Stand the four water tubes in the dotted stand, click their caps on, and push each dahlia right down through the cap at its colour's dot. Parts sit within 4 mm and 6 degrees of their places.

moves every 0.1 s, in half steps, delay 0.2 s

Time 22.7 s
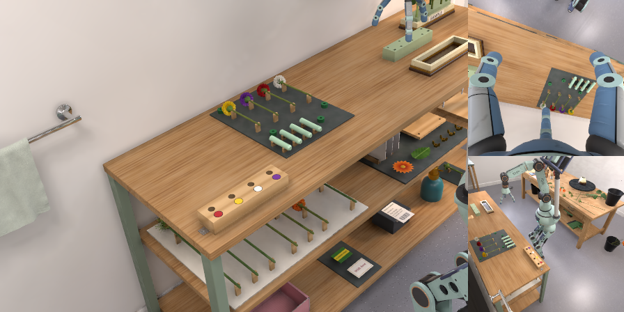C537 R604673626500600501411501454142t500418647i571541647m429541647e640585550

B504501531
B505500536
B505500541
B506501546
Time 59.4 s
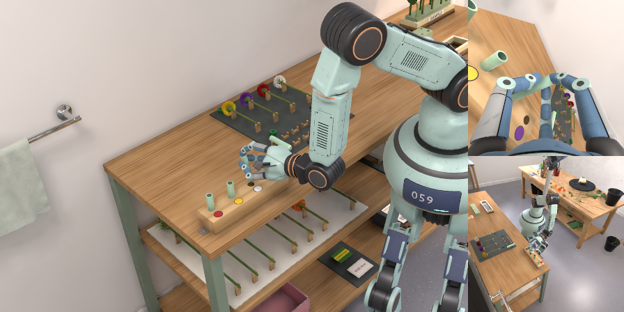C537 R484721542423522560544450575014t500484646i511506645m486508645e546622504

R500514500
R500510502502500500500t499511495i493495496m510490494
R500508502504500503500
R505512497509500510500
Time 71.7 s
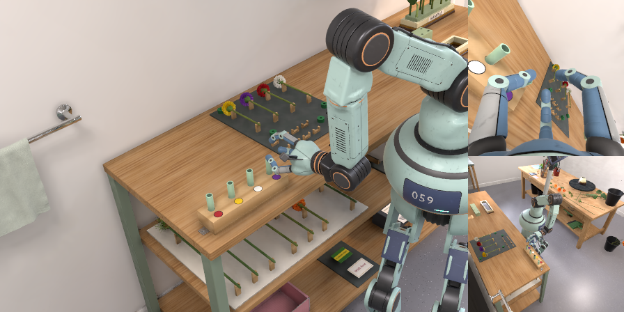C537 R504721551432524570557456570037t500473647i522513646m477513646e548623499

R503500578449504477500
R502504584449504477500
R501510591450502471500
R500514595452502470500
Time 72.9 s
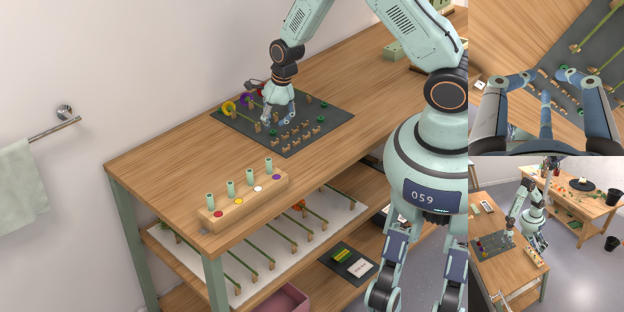C537 R505731604482598509558503582037t500473646i523513646m477513646e559601560

R501536541495490483500
R501530520
R501518506
R500508500500502500500
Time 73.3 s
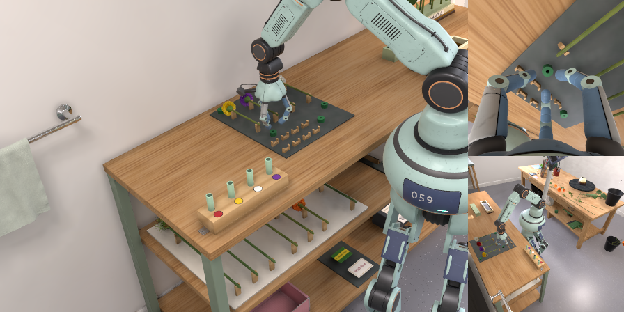C537 R505740616500600500550500587037t500473646i523513646m477513646e551614574

hold
hold
hold
R500510500
R500522500502500500500
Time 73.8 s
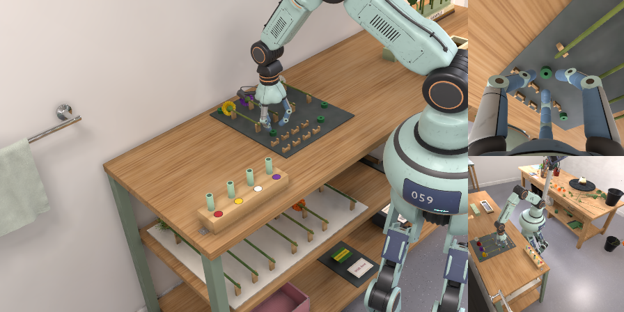C537 R505741616500600500551500586037t500473646i523513646m477513646e550616575

R498528500
R498528500
R500520500
R502514500
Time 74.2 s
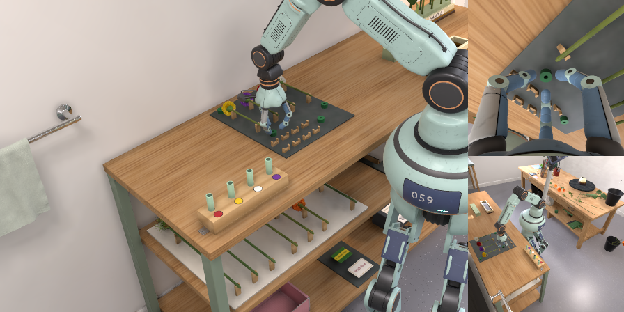C537 R505745616500600501551499586037t500473646i523513646m477513646e548618576

R500508500
hold
hold
hold
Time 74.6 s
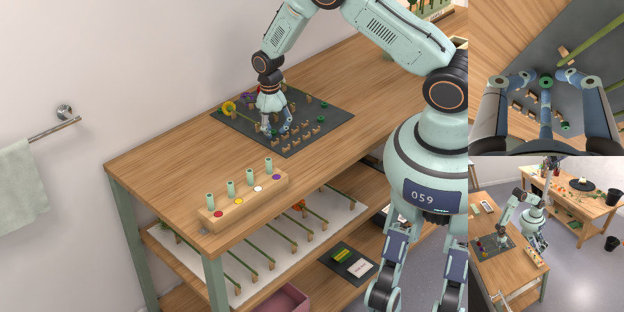C537 R505749616500600501551499586037t500473646i523513646m477513646e547620577

Rt500505500i496498500m504498500
hold
Rt500505500i496497500m504498500
Rt500505500i496497500m504498500
Rt500505500i496497500m504498500
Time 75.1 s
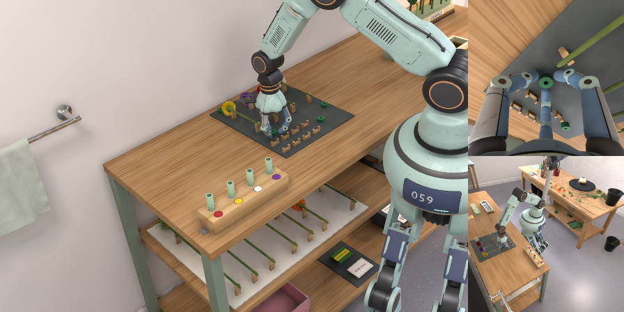C537 R505749616500600501551499586029t500478646i520512646m480512646e547620577

Rt500505500i496498500m504498500
Rt500505500i496498500m504498500
Rt500502499i497498499m503498499
Rt500506496i491495495m509495495
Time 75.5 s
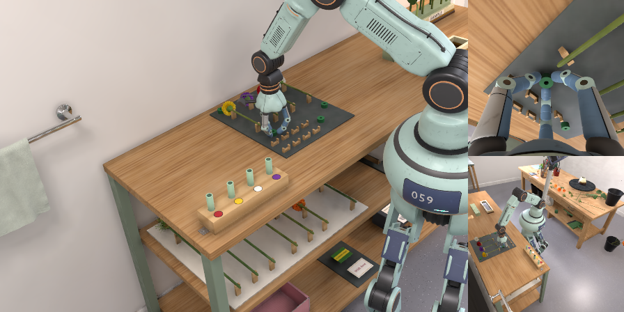C537 R505749616500600501551499586021t500482647i516509647m483510647e547620577

Rt500510494i486492491m514491491
R500492500t500511495i485492492m515491492
R500474498i487492492
R494458487i488493493m514493492
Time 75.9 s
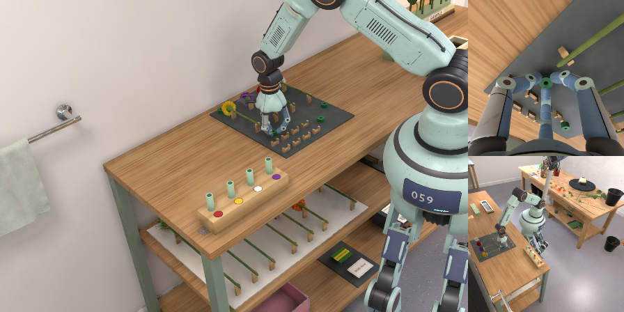C537 R505748616500600501551499586017t500484646i514508646m484509646e547620577

R484446465502500502500
R472448439504500503500
R459460414506500503500
R452472399505500505500
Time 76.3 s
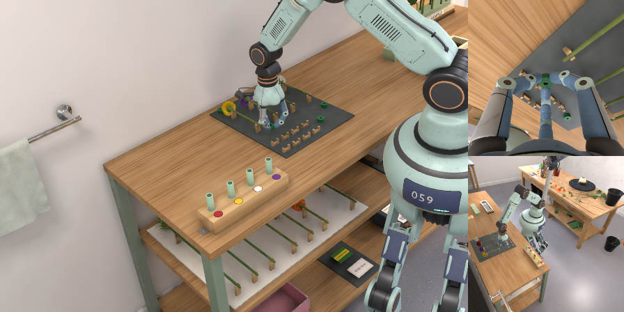C537 R503739611499600502551499586017t500484646i514508645m484509646e550614572

R449478394505500505500
R449480394507500505500
R449480394507500505500
R449482392505500505500
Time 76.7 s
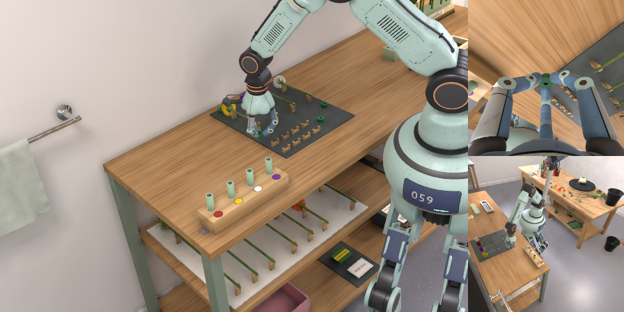C537 R493733589495600507551496586017t500484646i514508645m485509646e550609557

R449480392505500505500
R449482394505500505500
R449482394505500507500
R449482392505500507500
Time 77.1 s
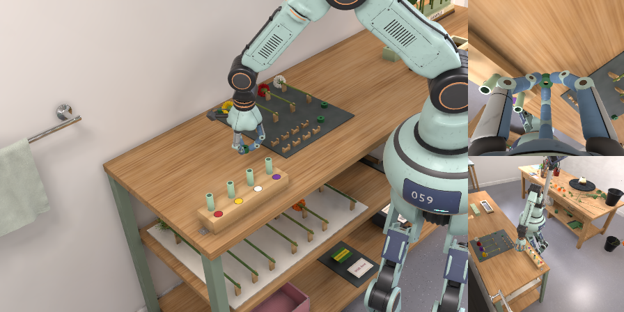C537 R482728565491599512551494586017t500484646i514508645m485509646e549607543

R449480392505500505500
R449482394505500505500
R448484396505500505500
R453486403505500505500
